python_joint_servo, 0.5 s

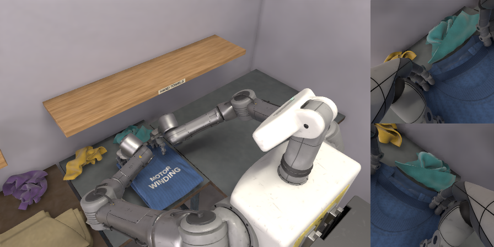R joints 67 29 -89 77 46 -58 82, 735 -72 72, -17 2 -99, 98 -7 -17, 63, tips 13 15 134, 26 96 136, 6 91 136, -11 88 131. L joints 59 30 -76 78 41 -63 72, 731 94 71, -17 -1 -99, -98 -3 17, 64, tips 13 -14 134, 26 -97 135, 7 -92 136, -11 -88 131. Torso joints 813. Base. Camera -101 453 1139, 57 -47 -67, -64 -77 0
right.servo_j([1.169, 0.508, -1.547, 1.336, 0.807, -1.018, 1.436])
right.gripper.move(0.063)
right.move_thumb(0.013, 0.015, 0.134)
right.move_index(0.026, 0.096, 0.136)
right.move_middle(0.006, 0.091, 0.136)
right.move_ring(-0.011, 0.088, 0.131)
left.servo_j([1.027, 0.526, -1.326, 1.363, 0.708, -1.102, 1.260])
left.gripper.move(0.064)
left.move_thumb(0.013, -0.014, 0.134)
left.move_index(0.026, -0.097, 0.135)
left.move_middle(0.007, -0.092, 0.136)
left.move_ring(-0.011, -0.088, 0.131)
torso.move(0.813)
base.move(0.000, 0.000, 0.000)

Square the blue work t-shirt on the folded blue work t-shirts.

right.servo_j([1.179, 0.516, -1.536, 1.325, 0.800, -1.012, 1.423])
right.gripper.move(0.055)
right.move_thumb(0.013, 0.017, 0.134)
right.move_index(0.025, 0.089, 0.136)
right.move_middle(0.006, 0.086, 0.135)
right.move_ring(-0.011, 0.086, 0.131)
left.servo_j([1.043, 0.519, -1.314, 1.335, 0.696, -1.100, 1.263])
left.gripper.move(0.054)
left.move_thumb(0.013, -0.017, 0.134)
left.move_index(0.025, -0.088, 0.136)
left.move_middle(0.007, -0.085, 0.135)
left.move_ring(-0.011, -0.086, 0.131)
